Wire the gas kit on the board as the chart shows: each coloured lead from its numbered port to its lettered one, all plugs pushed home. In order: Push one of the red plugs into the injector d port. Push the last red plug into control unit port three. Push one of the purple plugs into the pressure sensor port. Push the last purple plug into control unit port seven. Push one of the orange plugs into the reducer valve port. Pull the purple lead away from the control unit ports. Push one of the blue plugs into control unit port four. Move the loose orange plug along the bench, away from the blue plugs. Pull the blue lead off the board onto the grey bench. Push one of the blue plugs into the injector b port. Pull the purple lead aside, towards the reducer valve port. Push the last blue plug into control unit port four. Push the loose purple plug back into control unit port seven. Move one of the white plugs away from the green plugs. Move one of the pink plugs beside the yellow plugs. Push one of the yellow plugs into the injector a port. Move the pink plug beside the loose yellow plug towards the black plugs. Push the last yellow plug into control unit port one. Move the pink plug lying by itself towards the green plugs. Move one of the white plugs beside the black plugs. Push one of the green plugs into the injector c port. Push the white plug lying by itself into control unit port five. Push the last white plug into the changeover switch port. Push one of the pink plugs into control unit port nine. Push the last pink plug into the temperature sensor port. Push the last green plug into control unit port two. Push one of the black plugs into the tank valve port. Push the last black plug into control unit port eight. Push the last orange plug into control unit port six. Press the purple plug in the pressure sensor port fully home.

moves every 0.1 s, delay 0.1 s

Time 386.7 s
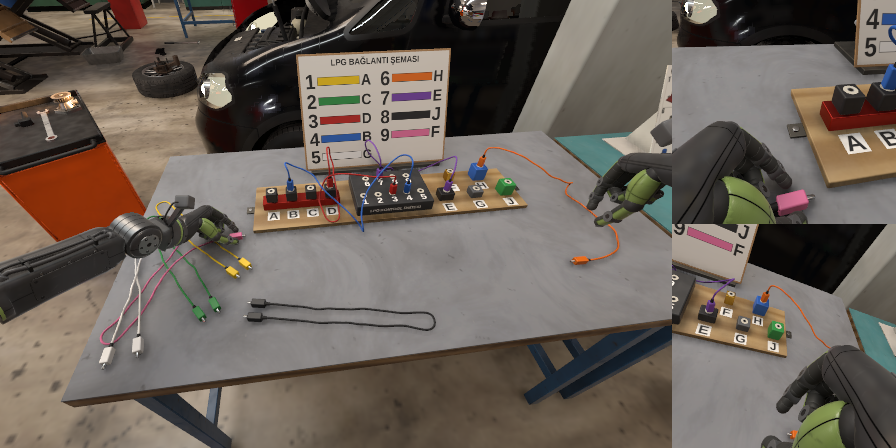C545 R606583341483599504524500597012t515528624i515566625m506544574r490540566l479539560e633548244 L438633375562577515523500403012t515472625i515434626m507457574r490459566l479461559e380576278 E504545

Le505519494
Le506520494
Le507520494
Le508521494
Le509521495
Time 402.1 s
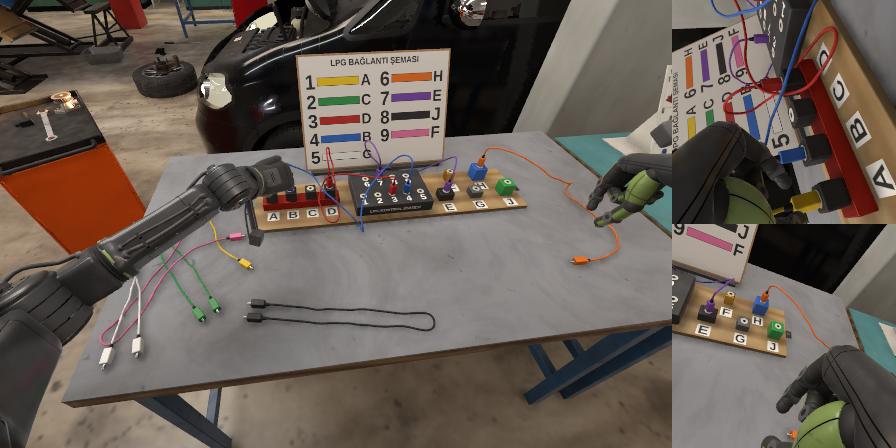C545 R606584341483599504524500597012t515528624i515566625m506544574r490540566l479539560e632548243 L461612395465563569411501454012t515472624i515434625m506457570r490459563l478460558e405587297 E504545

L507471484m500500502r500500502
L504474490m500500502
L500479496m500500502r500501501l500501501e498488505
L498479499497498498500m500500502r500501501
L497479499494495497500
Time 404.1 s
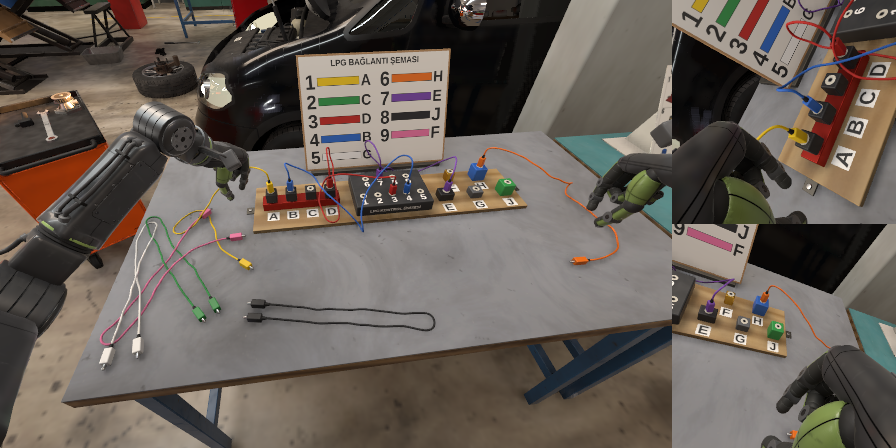C545 R606584341483599504524500597012t515528624i515566625m506544574r490540566l479539560e632548244 L444604381492600504458500409012t515472624i515434625m506457574r490460566l478461560e400581297 E504545

L483507493495487486500
L484507493496488486500
L483507493496488486500
L483507493497488486500
L483507492498488486500
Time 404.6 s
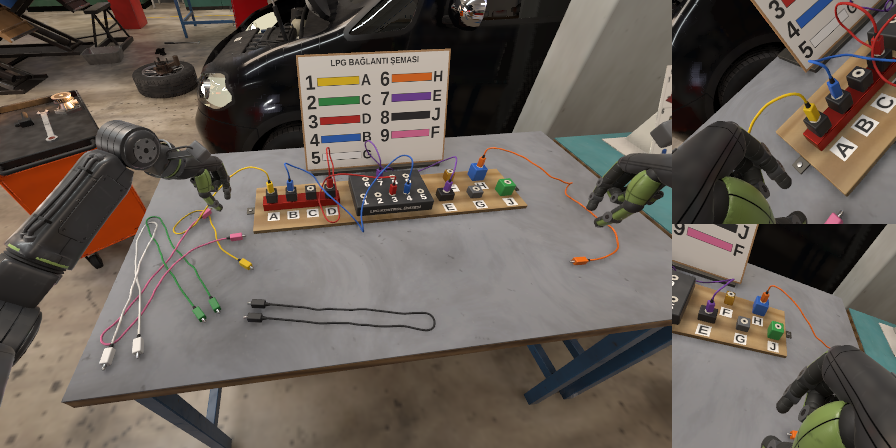C545 R606584341483599504524500597012t515528624i515566625m506544574r490540566l479539560e633548244 L437608377519598496481500402012t515472624i515434625m506457574r490460566l478461560e394585290 E504545

L484507492498488485500
L484507492499488485500
L484508492500488485500
L485508492500488485500e487505477
L487511493501488485500e490507477
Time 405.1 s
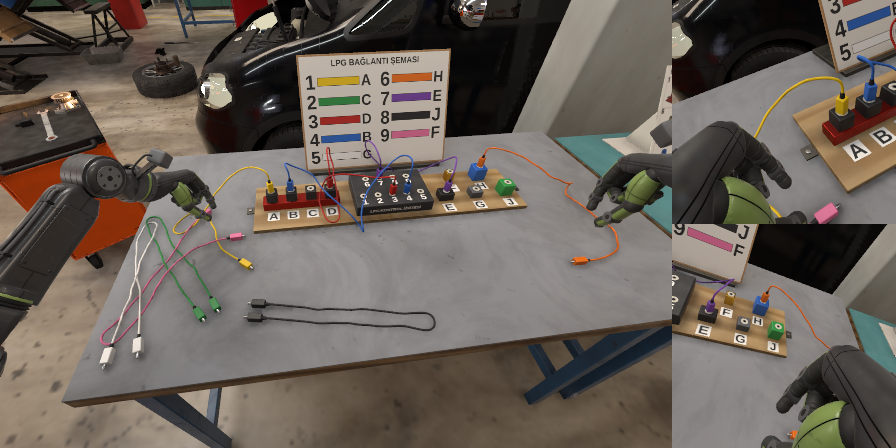C545 R606584341483599504524500597012t515528624i515566625m506544574r490540566l479539560e633548244 L429613373546589502504500400012t515472624i515434625m506457574r490460566l478461560e388590278 E504545

L492515494502489486500
L498522496502491489500
L501526498501493492500
L502523499501496495500
L502515500
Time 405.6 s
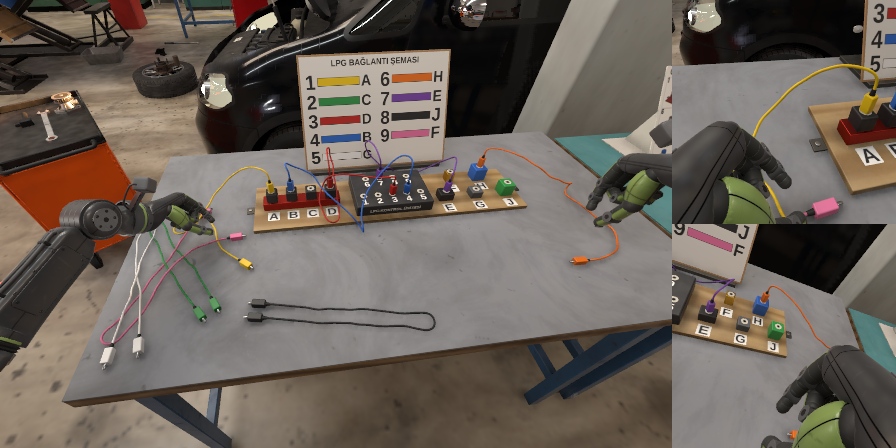C545 R606584341484599504524500597012t515528624i515566625m506544574r490540566l479539560e633548244 L427623372563577513521500402012t515472624i515434625m506457574r490460566l478461560e386596268 E504545

L501507499
hold
hold
hold
L506502501
L512505503
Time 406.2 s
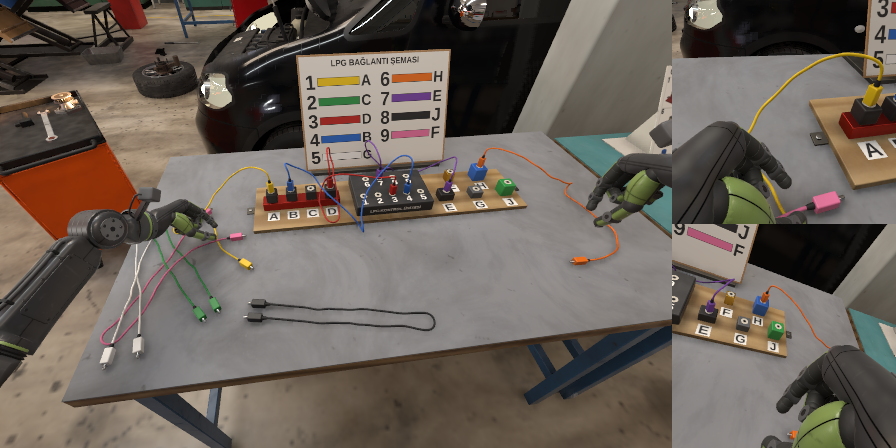C545 R606584341484599504524500597012t515528624i515566625m506544574r490540566l479539560e633548244 L428626372563576514521500402012t515472624i515434625m506457574r490460566l478461560e387598267 E504545

L515506503500501500500
L514506503500501501500
L512507502
L509508501
L507508500
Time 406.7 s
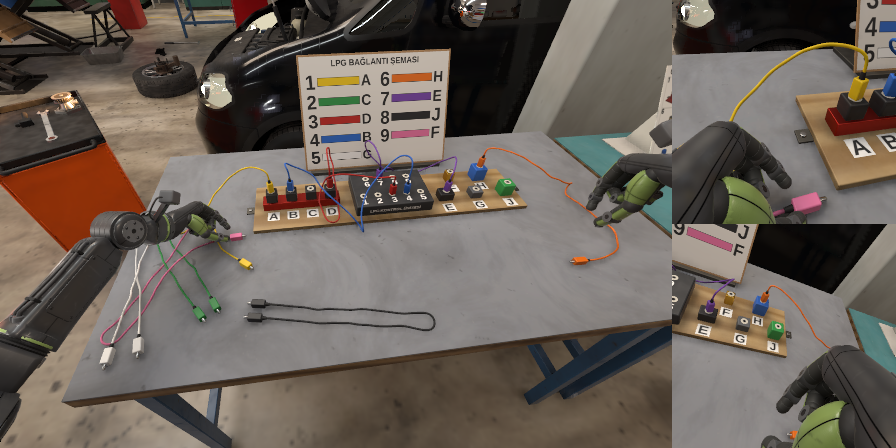C545 R606584341484599504524500597012t515528624i515566625m506544574r490540566l479539560e633548244 L435630374563577513520500402012t515472624i515434625m506457574r490460566l478461560e391601270 E504545

L506507500
L504505500
L502502500
hold
hold
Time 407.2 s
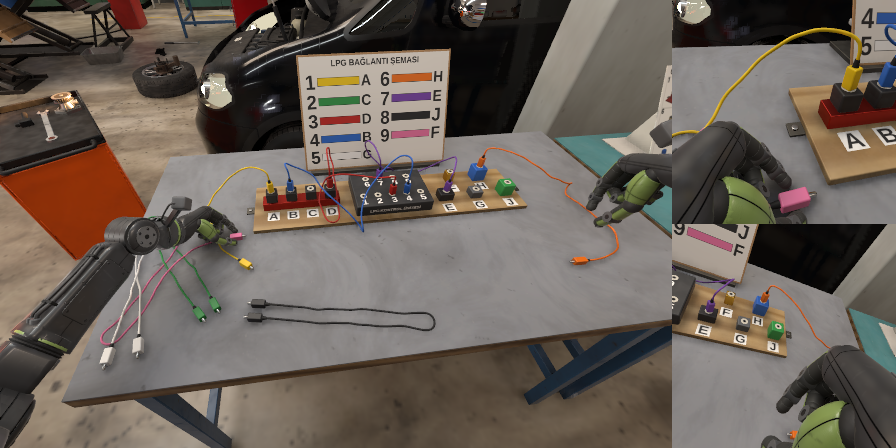C545 R606584341483599504524500597012t515528624i515566625m506544574r490540566l479539560e633548244 L438634375563577513520500402012t515472624i515434625m506457574r490460566l478461560e393603270 E504545

Lt500496500i500505500
hold
Lt500496500i500505500
Lt500496500i501506500
Lt500496500i501505500
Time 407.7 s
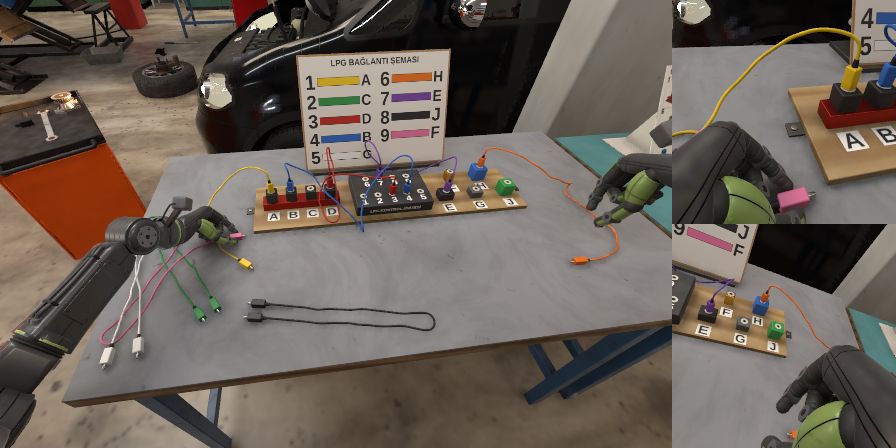C545 R606584341483599504524500597012t515528624i515566625m506544574r490540566l479539560e633548244 L438634375563577513520500402005t515468624i515439626m506457574r490460566l478461560e393603270 E504545

Lt500496500
Lt500494498i501507497
Lt502483494i503518493m500500497r500500498l501499498
Lt503473488i505528486r500500497
Lt503471487i505528486m500500497l501499497
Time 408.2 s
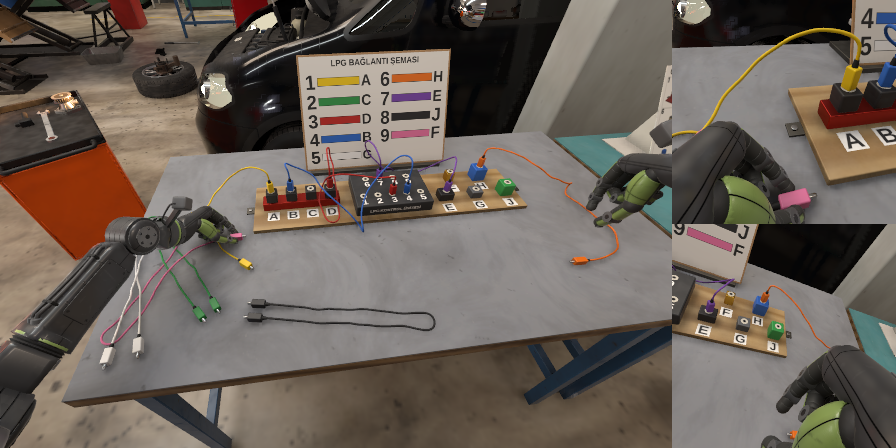C545 R606584341483599504524500597012t515528624i515566625m506544574r490540566l479539560e633548244 L438634375562577513520500402001t515466624i516442625m506457573r490460565l479461559e393603270 E504545

Lt503471487i505529486m500500497r500500497
Lt504471487i505529485m500500497r500500497l501500498
Lm500500497l500500498
Lm500500497r500500497l500500498
hold
L500498499m500500497r500499497l500499498
L501491497
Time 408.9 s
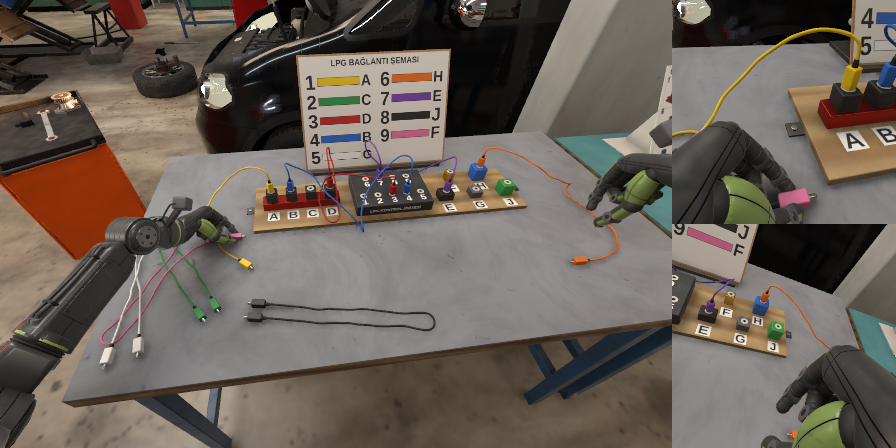C545 R606584341483599504524500597012t515528624i515566625m506544574r490540566l479539560e633548244 L438634375563577513520500402000t515465624i516442625m506456567r490460559l479460554e393603270 E504545

L502482494500501500500m500500497r500499498l500499498
L505474490500502500500
L508469487500503499500
L511467483500504500500m500499499r500499499l500499499
L514467480500505500500
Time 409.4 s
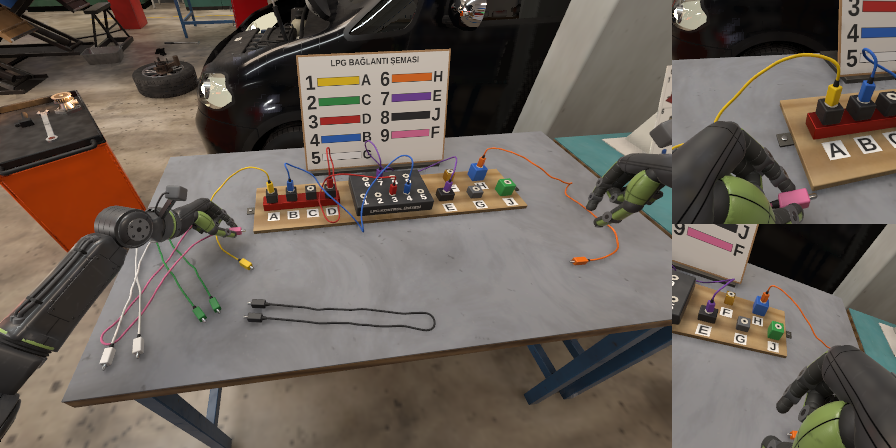C545 R606584341483599504524500597012t515528624i515566625m506544574r490540566l479539560e633548244 L440624371563577512518500402000t515465624i516442625m507456564r490459557l478459552e390600269 E504545

L517468477500506500500
L519470475499507499500t505471487r499499499
L520472473499508499500
L521475471500509500500
L521479468500510500500
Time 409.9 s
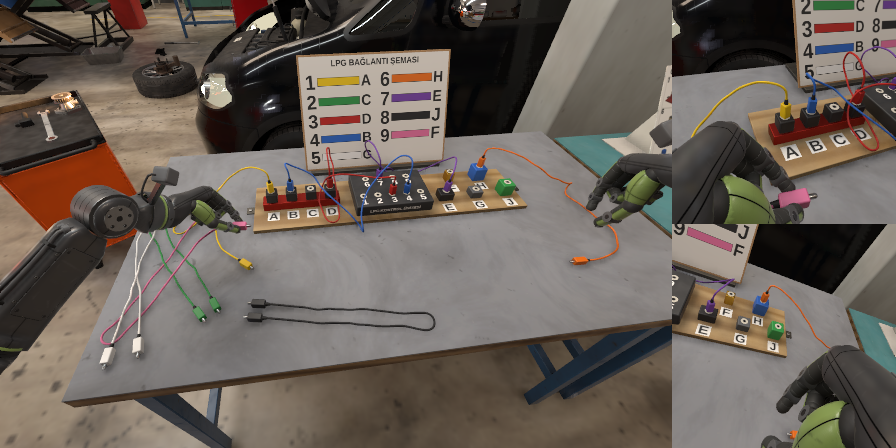C545 R606584341483599504524500597012t515528624i515566625m506544574r490540566l479539560e633548244 L450607358564577504507500400001t515465624i516442625m507455563r490458556l478458551e385595268 E504545

L520483466500510499500
L518488464500510500500
L518493462500511500500
L517498461499511500500
L517502460499510499500
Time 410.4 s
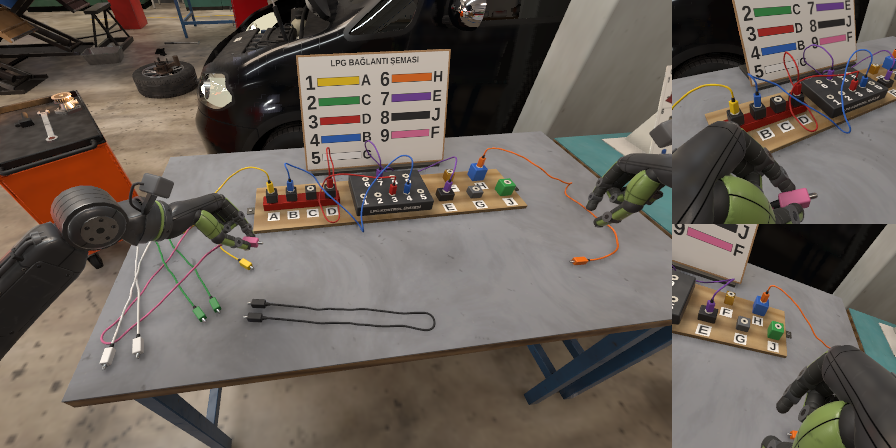C545 R606584341483599504524500597012t515528624i515566625m506544574r490540566l479539560e633548244 L460600339563577493488500401001t515465624i516442625m507455563r489457556l478458551e381592264 E504545

L515507461500509499500
L513513462500508500500
L512519465500507500500
L511523468500506500500
L510528474499505500500
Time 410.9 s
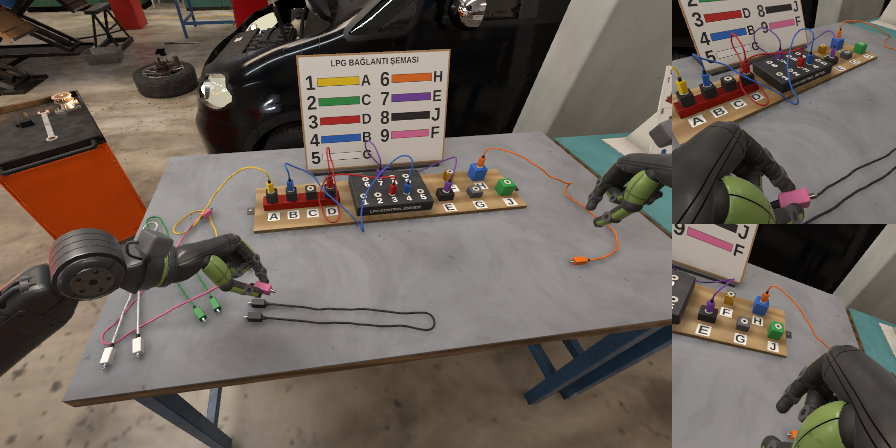C545 R606584342483599504524500597012t515528624i515566625m506544574r490540566l479539560e633548244 L469605319561577483473500404001t515465624i516442625m507455563r489457556l478458551e378591254 E504545

L510531480499504500500
L510532488500503500500
L509531495
L507529498
L505525499
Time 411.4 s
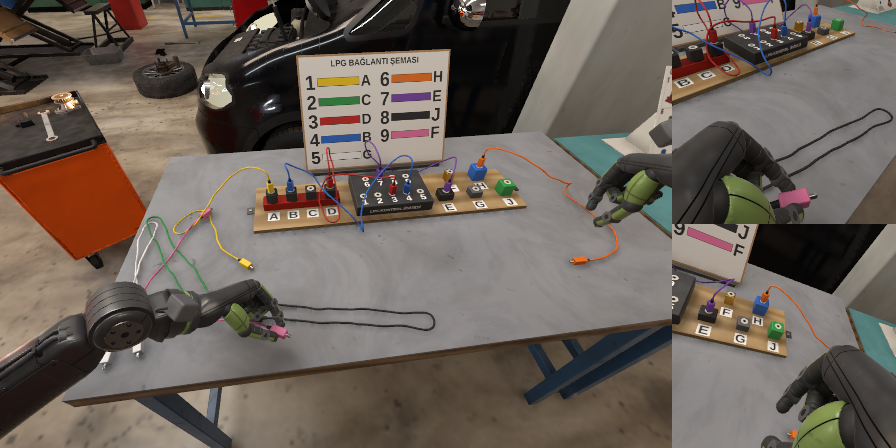C545 R606584342483599504524500597012t515528624i515566625m506544574r490540566l479539560e633548244 L474622310560577478467500406001t515465624i516442625m507455563r489457556l478458551e380597247 E504545

L502520500
L500515500
L499510500
L499506499
L499503499t506471487
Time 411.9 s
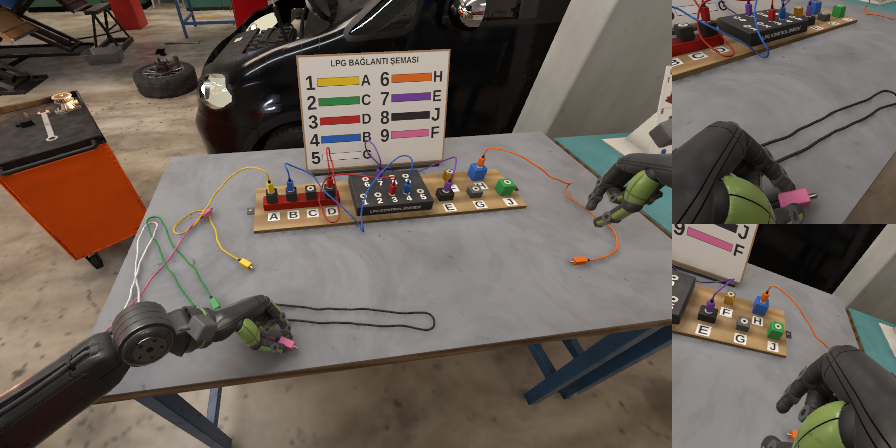C545 R606584342483599504524500597012t515528624i515566625m506544574r490540566l479539560e632548244 L476632310560577478467500406001t515465624i516442625m507455563r489457556l478458551e383601244 E504545

hold
hold
hold
hold
Lt502485494i502515494
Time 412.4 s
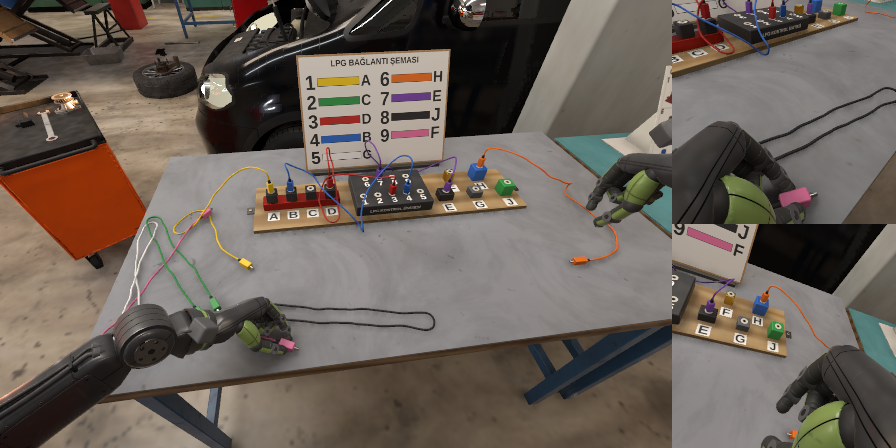C545 R606584342483599504524500597012t515528624i515566625m506544574r490540566l479539560e632548244 L476633310560577479467500406001t517465624i516442625m507455563r489457556l478458551e383602244 E504545

Lt499500500i500501500
Lt500502500i500498500
Lt500504500i500496500
Lt500505500i500494500m500500502r500501502l500501501
Lt499505500i499494500m500501505r500502506l501503503
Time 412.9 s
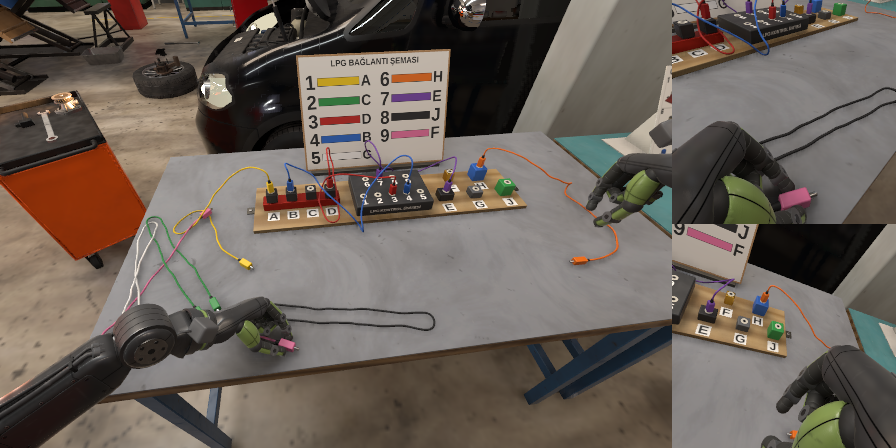C545 R606584342483599504524500597012t515528624i515566625m506544574r490540566l479539560e632548244 L476633310560577479467500406005t517468624i516440626m507455563r489457556l478458551e383602244 E504545

Lt499503500i499496500m500501504l500501503
Lt499501500m500501507r500501503l501501505
Lm500500504r500500505l501501504
Lm500499504l501501504
Lm500500502
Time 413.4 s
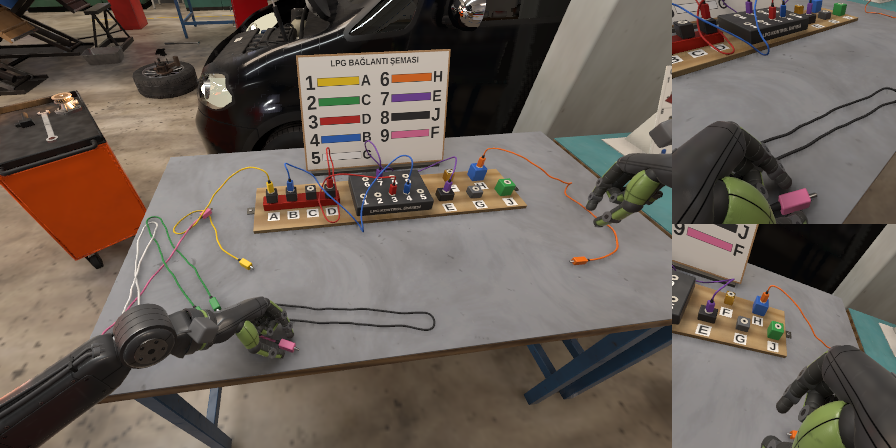C545 R606584342483599504524500597012t515528624i515566625m506544574r490540566l479539560e632548244 L476633310560577479467500406012t516472624i515434626m507457570r490460562l478460557e383602244 E504545

Lm499500502r500500502l500500502
Lm499500502
L499496500
L498489500
L497479500m500500501
L496469501
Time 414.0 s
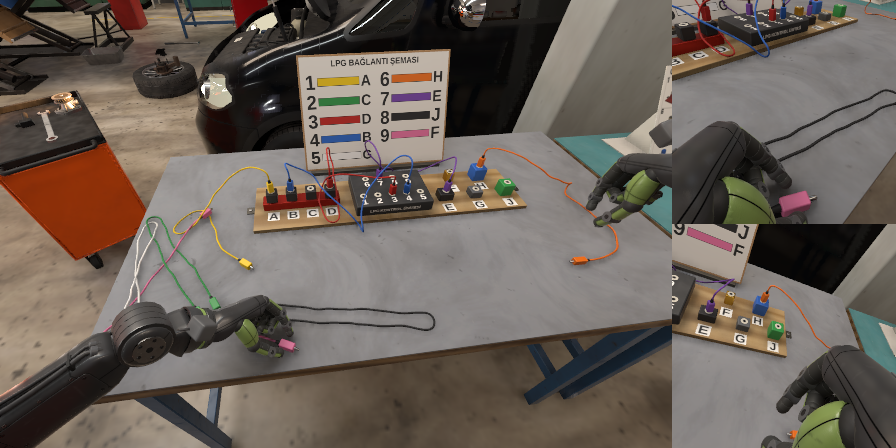C545 R606584342483599504524500597012t515528624i515566625m506544574r490540566l479539560e632548244 L475631310560577479467500406012t515472624i515434626m506456573r490460566l478461560e383601245 E504545

L495463503
L494461505500501500500
L489465511500503499500
L481471522500504499500
L475481533500504500500
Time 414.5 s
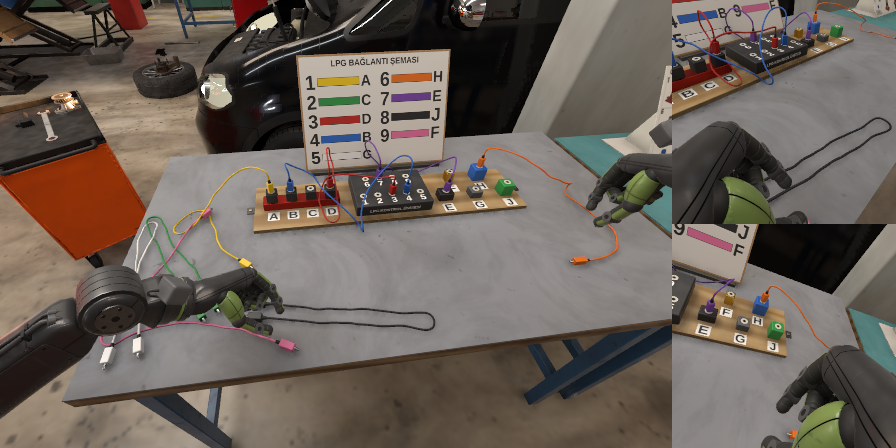C545 R606584342483599504524500597012t515528624i515566625m506544574r490540566l479539560e632548244 L472613312560577478465500406012t515472624i515434626m506457574r490460566l478461560e378593251 E504545

L471493540499505500500
L470502543499505499500
L470505543500504499500
L470506543501504500500
L470506543501504500500
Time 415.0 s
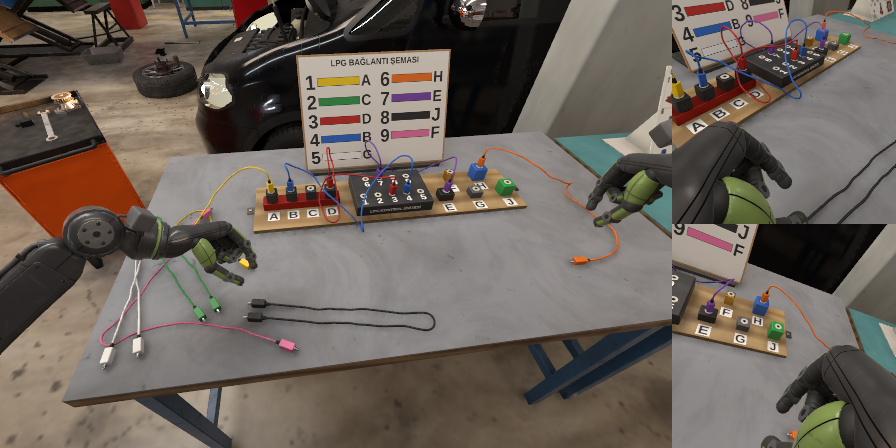C545 R606584342484599504524500597012t515528624i515566625m506544574r490540566l479539560e633548244 L457610334558576472457499410012t515472624i515434626m506457574r490460566l478461560e380591262 E504545

L470506542500504500500
L470506542500504501500
L474508537500504501500
L480511527500504500500
L488517516500504500500
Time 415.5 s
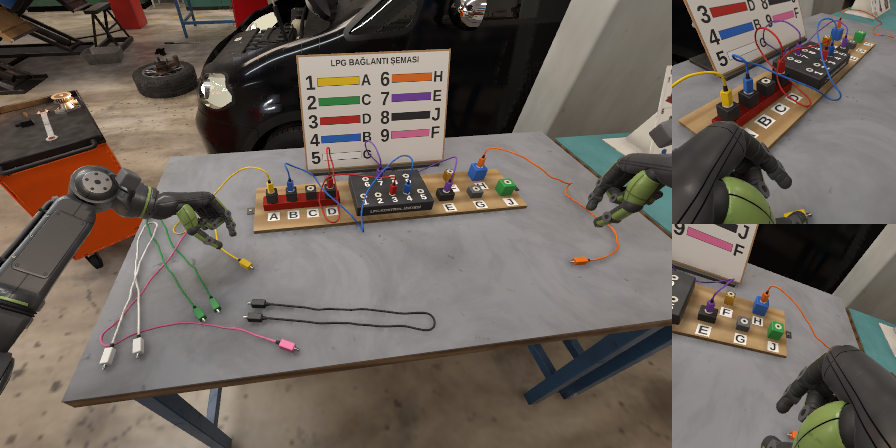C545 R606584341484599504524500597012t515528624i515566625m506544574r490540566l479539560e633548244 L442614356556576467449500414012t515472624i515434626m506457574r490460566l478461560e390592279 E504545

L496524506501503501500
L501524500
L501519497
L501511498
L500504499500500500500
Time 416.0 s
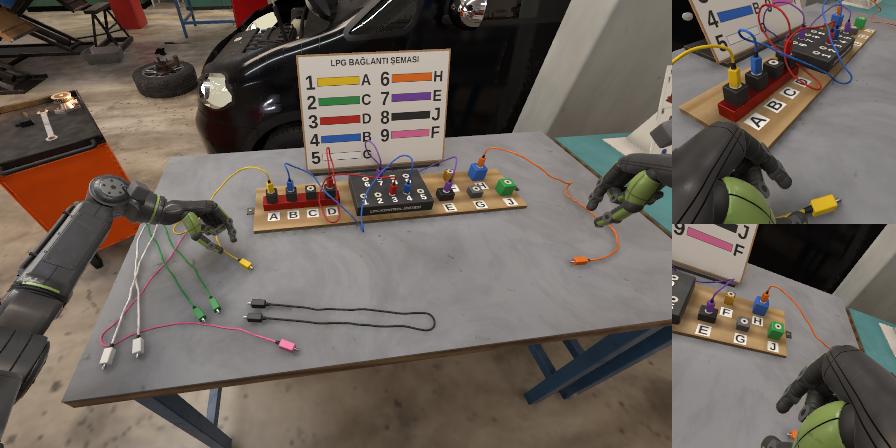C545 R606584341484599504524500597012t515528624i515566625m506544574r490540566l479539560e633548244 L439625360554576465446500416012t515472624i515434626m506457574r490460566l478461560e395594283 E504545

L500500499
hold
hold
L505502496
L510506493
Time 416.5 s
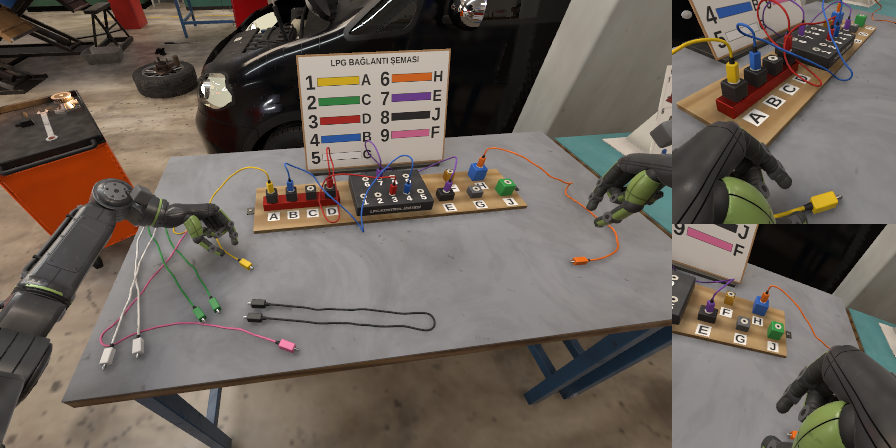C545 R606584341483599504524500597012t515528624i515566625m506544574r490540566l479539560e633548244 L439626360554576465446500416012t515472624i515434626m506457574r490460566l478461560e395595283 E504545

L512507492
L511507492500499501500
L510508493
L507508494
L506507495
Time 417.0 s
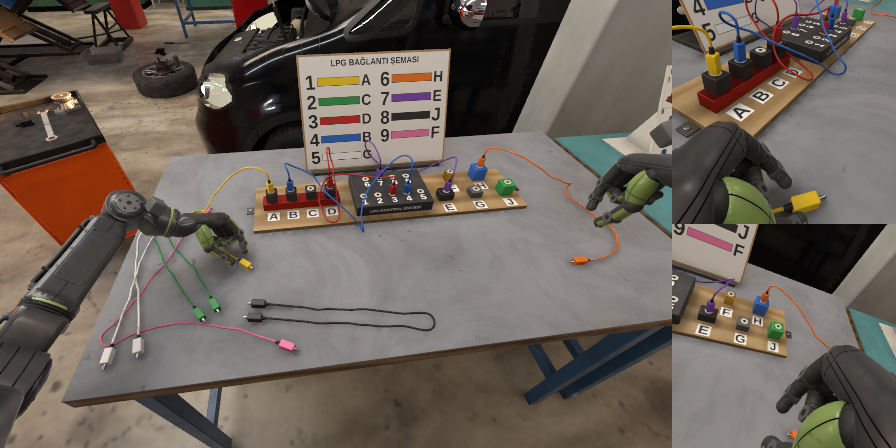C545 R606584341483599504524500597012t515528624i515566625m506544574r490540566l479539560e633548244 L445630357554577465446499416012t515472624i515434626m506457574r490460566l478461560e395598280 E504545

L505507495
L504505496
L502502498
L501501499
L500500499
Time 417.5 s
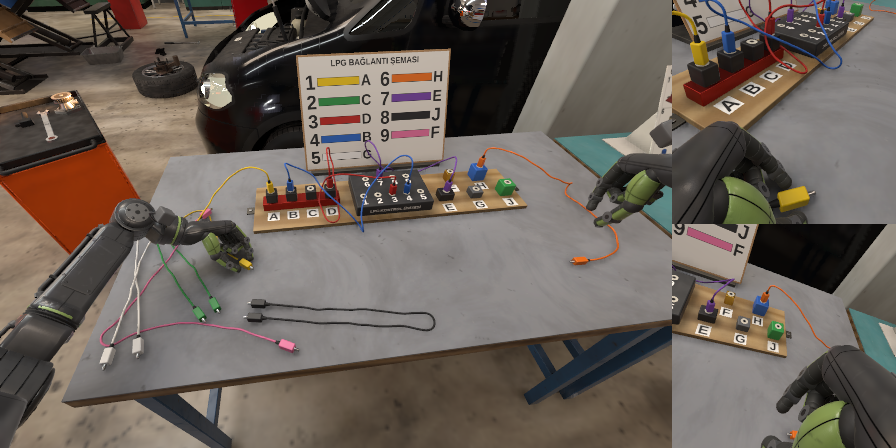C545 R606584341483599504524500597012t515528624i515566625m506544574r490540566l479539560e633548244 L448634355554577465446499416012t515472624i515434626m506457574r490460566l478461560e396600278 E504545

Lt499496500i500505500
hold
Lt499496500i500505500
Lt500496500i500507500
Lt500496500i501506500
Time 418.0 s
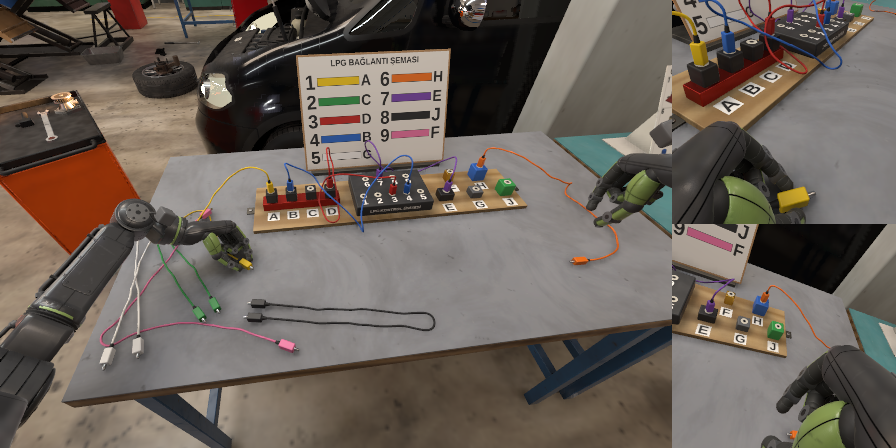C545 R606584341483599504524500597012t515528624i515566625m506544574r490540566l479539560e633548244 L448634355554577465446499416006t515469624i515438626m506457574r490460566l478461560e396600278 E504545

Lt500496500i501507500
Lt500499500i501504499
Lt501488496i502514495m500500499r500500498l501500499
Lt502477490i504525488m500500497r500500497l501500497
Lt504469486i506531484
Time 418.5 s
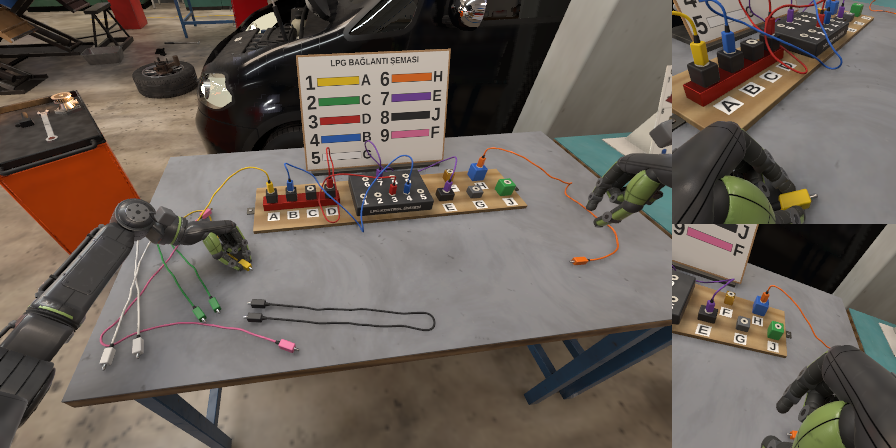C545 R606584341483599504524500597012t515528624i515566625m506544574r490540566l479539560e633548244 L448634355554577465446499416002t515467624i516443626m506456574r490460565l479461559e396600278 E504545

Li505529485m500500497r500500497l501500497
Li504529484m500500497r500500497l501500497
Li505529485m500500497
Lm500500497r500500497l500500498
Lm500500497r500499497l500500498
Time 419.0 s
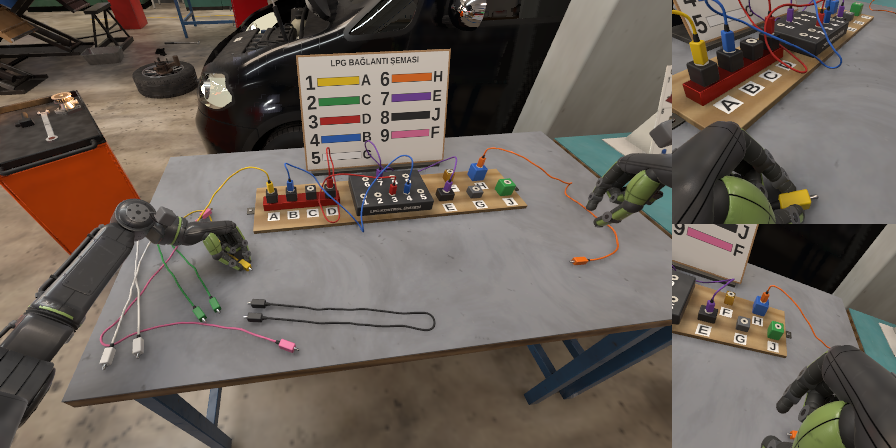C545 R606584341483599504524500597012t515528624i515566625m506544574r490540566l479539560e633548244 L448634355554577465446499416001t515466624i516444626m506456569r490460561l479461555e396600278 E504545

L504499498501500500500
L511497495t503477491i504522490m500500497r500499497l500499498
L519495493t502480493i503519492m500500497
L526494492501499501500t502485495i502514495r500499498
L532495493502498502500m500499498l500499499
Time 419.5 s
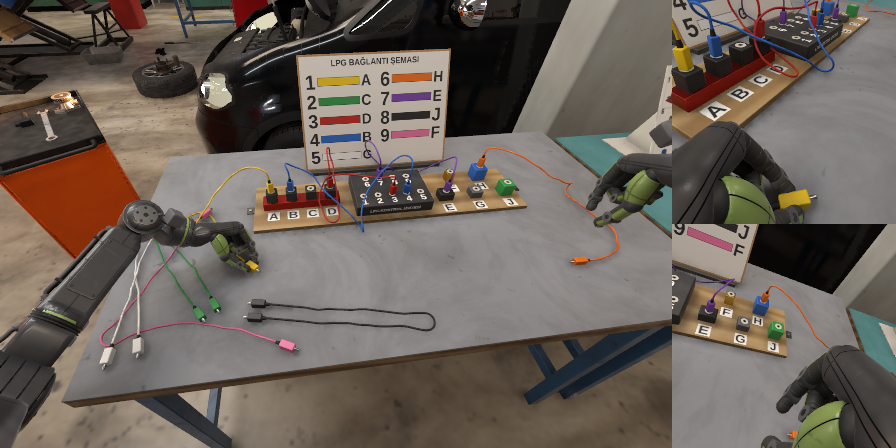C545 R606584341484599504524500597012t515528624i515566625m506544574r490540566l479539560e633548244 L454633353553577466447499415002t515466624i516443626m506456565r490459557l478460552e396601277 E504545

L536496493502497502500m500499498r500499499
L538496493502497502500r500498499l500499499
L540496494502497503500
L540497496502497503500
L540497498502498504500
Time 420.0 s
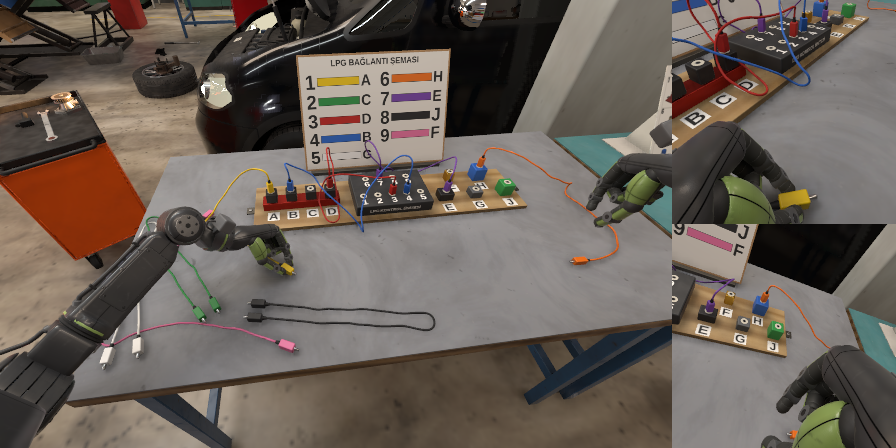C545 R606584341483599504524500597012t515528624i515566625m506544574r490540566l479539560e633548244 L474631350551581471451500413002t515466624i516442626m506455562r490457556l478459551e400604278 E504545

L540497500503499504500
L540497502503499505500
L541497502503498505500
L540497502503498505500
L537498502503499505500t503484495i503517494
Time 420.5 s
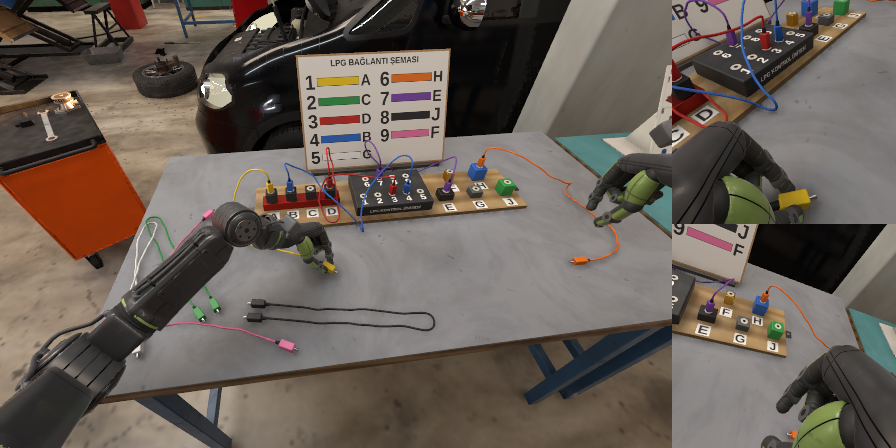C545 R606584341483599504524500597012t515528624i515566625m506544574r490540566l479539560e632548244 L497631351544586476454499411002t515466624i516443626m506455562r490457556l478459551e412607285 E504545

L534498502503499505500t503486496i503515495
L529498501503499504500
L523498501502499503500
L515498500501499502500
L506498500501500501500
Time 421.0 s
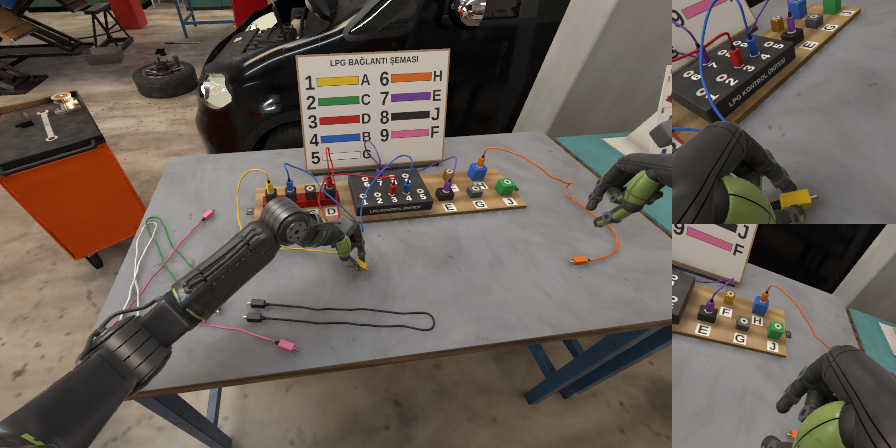C545 R605584341483599504524500597012t515528624i515566625m506544574r490540566l479539560e632548244 L512630353538590480455499411003t516466624i517443626m506455562r490457556l478459551e425607292 E504545

hold
L499499499
hold
hold
L499499499
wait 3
L500493501502501503500
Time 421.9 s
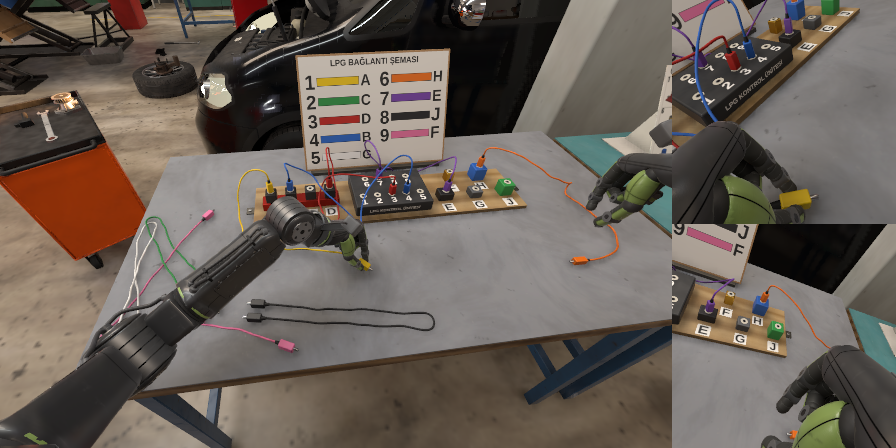C545 R605584341483599504524500597012t515528624i515566625m506544574r490540566l479539560e632548244 L513630353537591481455500411002t516466624i517443626m506455562r490457556l478459551e427607293 E504545

L501487502503502506500
L503481503505503509500
L503478504506503511500
L503475506507503512500
L504474508507504513500t503485495i501515494
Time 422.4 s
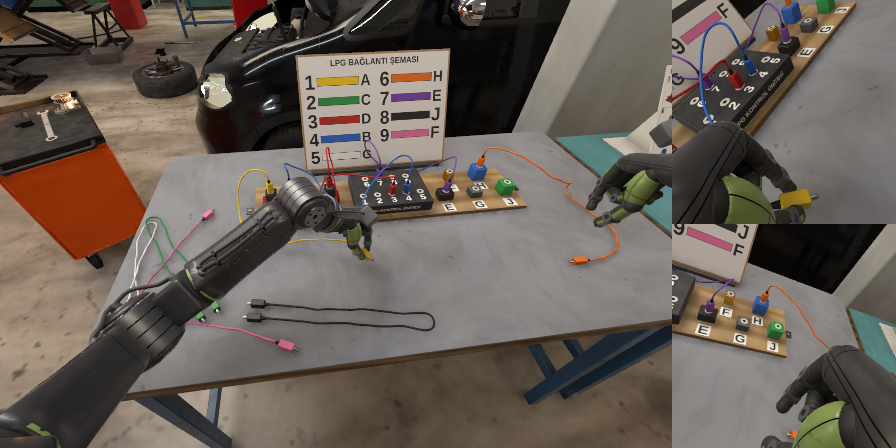C545 R605584341483599504524500597012t515528624i515566625m506544574r490540566l479539560e632548244 L514622355523597487451500413002t516466624i517443626m506455562r490457556l478459551e430602298 E504545

L503473511508505514500
L503474512509505514500
L502475514509504513500
L502476516509504513500
L502476516509504513500
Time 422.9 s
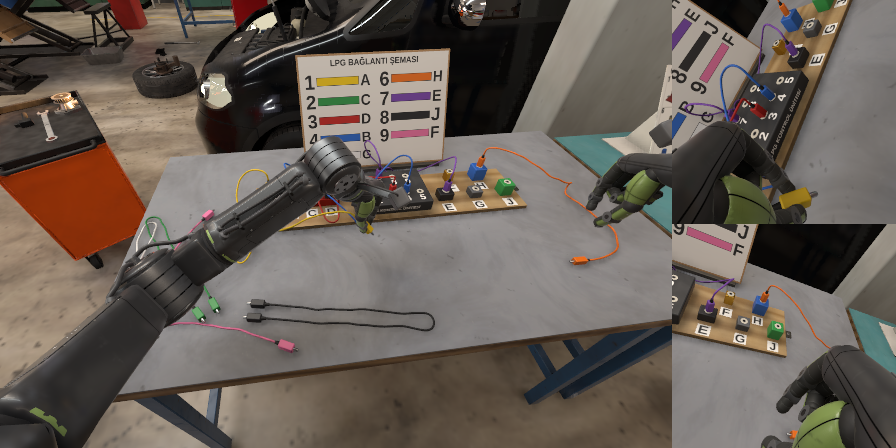C545 R605584341483599504524500597012t515528624i515566625m506544574r490540566l479539560e632548244 L515609363497600502444500417003t517466624i516443626m506455562r490457556l478459551e438589308 E504545

L501476516510504513500
L501478517510504513500
L501480518510504513500e514475509
L500484520510504513500
L499487521510505512500t501482493i503517493
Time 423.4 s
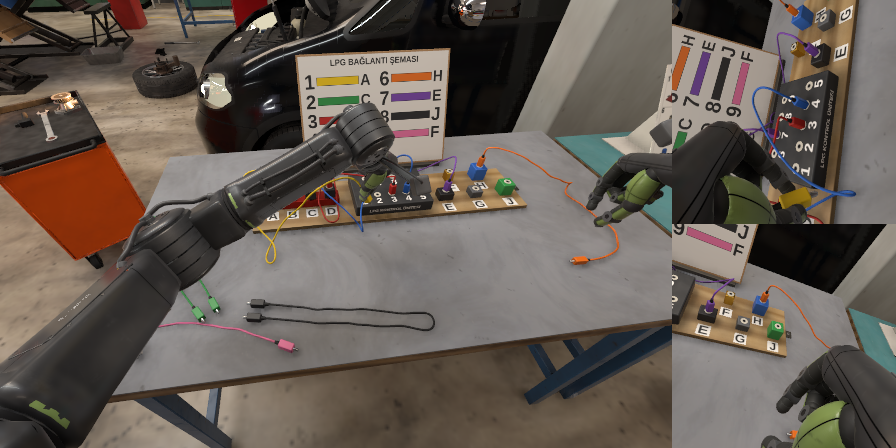C545 R605584341483599504524500597012t515528624i515566625m506544574r490540566l479539560e632548244 L515598373473594521438499421003t517466624i516443626m506455562r490457556l478459551e446575314 E504545

L499489522511505512500t501483494i503516494
L498491524511505512500t501480493i504519492
L498494525511505511500t501478492i504522491
L497496526511505511500t501475490i503525488
L497500527511505510500t503473488i502528486
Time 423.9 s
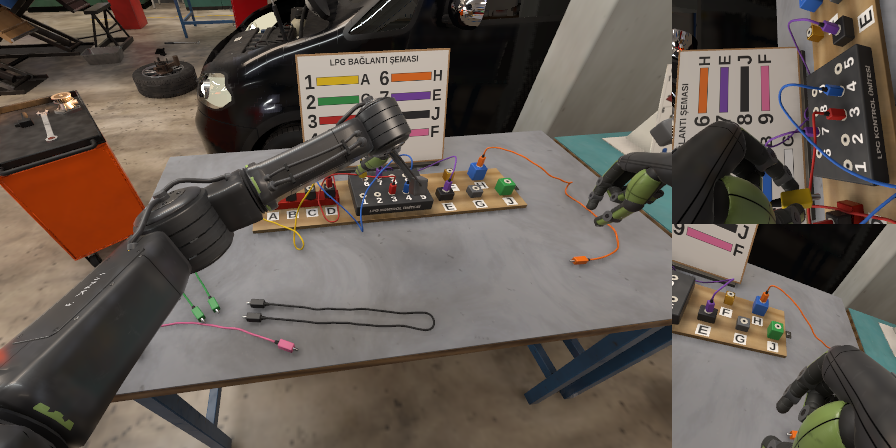C545 R605583341483599504524500597012t515528624i515566625m506544574r490540566l479539560e632548244 L514593388456580541431499427002t516465624i519443626m506455562r490457556l478459551e452567316 E504545

L497506528510504509500t504470486i504531484
L497514526508504507500t505470486i505530484e511495499
L497520522506504506500e511492500
L497524516505503504500t505471487e510497499
L498526508
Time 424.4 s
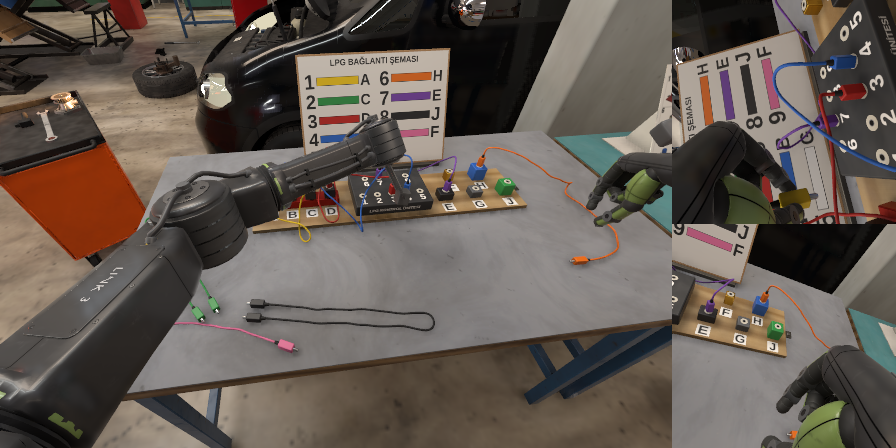C545 R605584341483599504524500597012t515528624i515566625m506544574r490540566l479539560e632548243 L513600403448565555426498432001t516465624i517443626m506455562r490457556l478459551e458564315 E504545

L501523501502501499500
L505518495503500498500t504474489i505527487l500499500
L506514492503500498500t503481493i503520492
L506514492502500498500t502487496i502514495
L505513493502500497500
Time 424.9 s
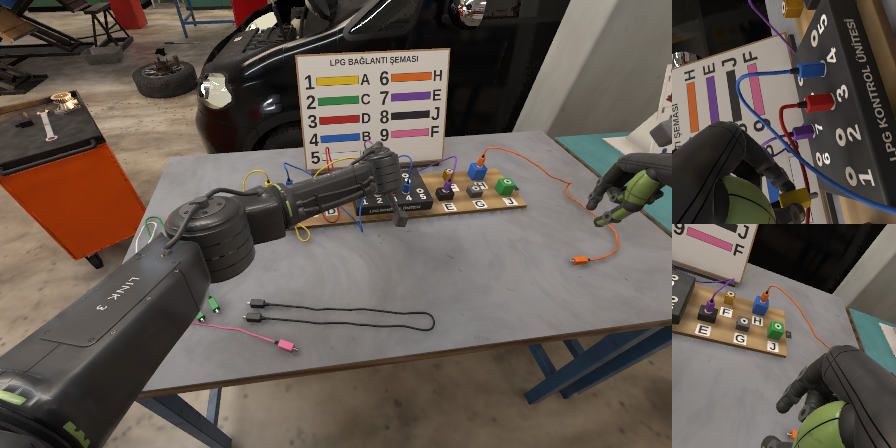C545 R605584341483599504524500597012t515528624i515566625m506544574r490540566l479539560e632548243 L515611402449563559426503433002t516465624i517442626m506455562r490457556l478458551e460569314 E504545

L506513493502500498500i501515494
L503507495502500499500
L501502497t500485495i502517494
hold
hold
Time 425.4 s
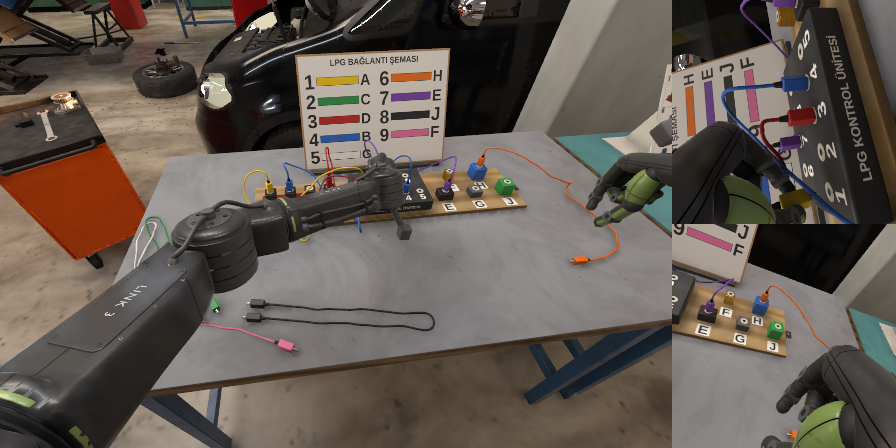C545 R605584341483599504524500597012t515528624i515566625m506544574r490540566l479539560e632548244 L518616401451563560426507433002t516466624i516443626m506455562r490457556l478458551e461573313 E504545

hold
hold
L500502499498500502500
L501505499497500503500
L501505498
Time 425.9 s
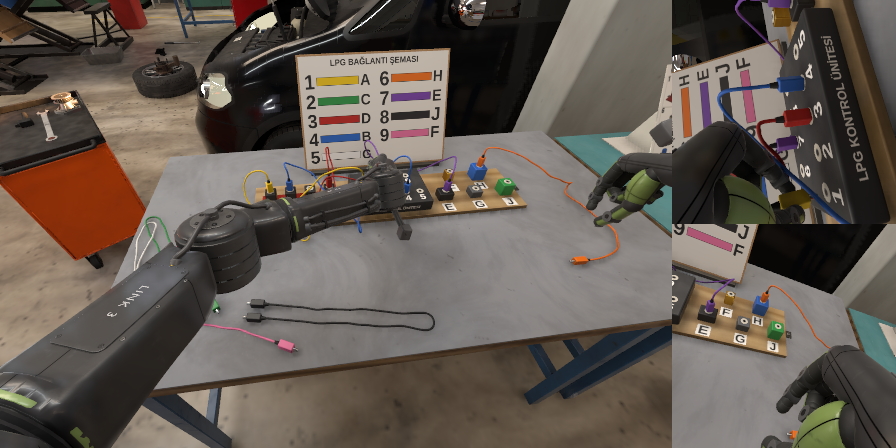C545 R605584341483599504524500597012t515528624i515566625m506544574r490540566l479539560e632548244 L518617401450563559426504433002t515466624i516443626m506455562r490457556l478458551e462573313 E504545

L499504498500500501500
L498503499
L498503499
hold
L499501499t501483495i503518493
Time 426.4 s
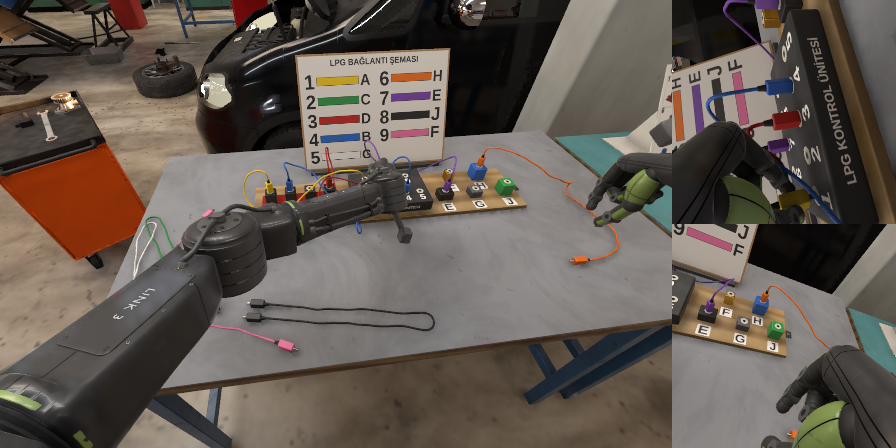C545 R605584341483599504524500597012t515528624i515566625m506544574r490540566l479539560e632548244 L518619401449563559426502433002t515466624i516443626m506455562r490457556l478458551e464574312 E504545

Lt502480493i504521491
Lt503477491i505524489
Lt503474490i505527488
Lt504470487i506531484
L497502498t504469486i506532483
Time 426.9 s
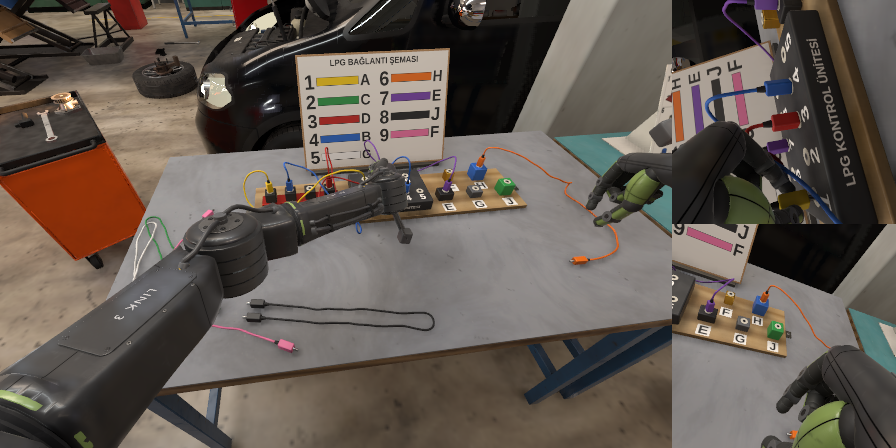C545 R605584341483599504524500597012t515528624i515566625m506544574r490540566l479539560e632548244 L518619401449563559426502433002t514466624i516443626m506455562r490457556l478458551e464574312 E504545

L496504498
L495505497
L495506497
hold
hold
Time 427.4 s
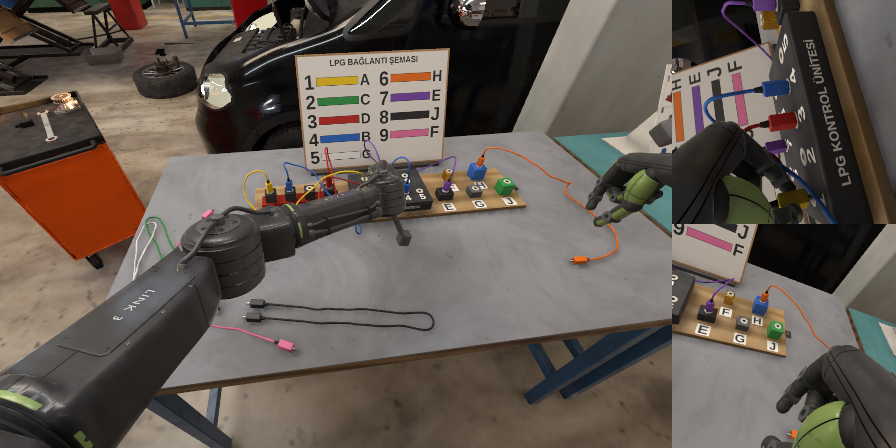C545 R605584341483599504524500597012t515528624i515566625m506544574r490540566l479539560e632548244 L518620400449562560426503433001t514464624i516442626m506455562r490457556l478458551e463575312 E504545

hold
L495506498
L494507498
L494507498
L493508499
hold
